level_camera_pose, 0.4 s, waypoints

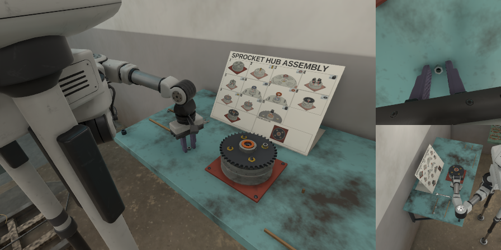R -38 488 592, 0 100 0, -85 0 -53, 26. Base. Camera 500, -5 55 83, 100 9 0
R491622398500600500415500447026 B500500500

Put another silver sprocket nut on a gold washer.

R491622398500600500415500447001
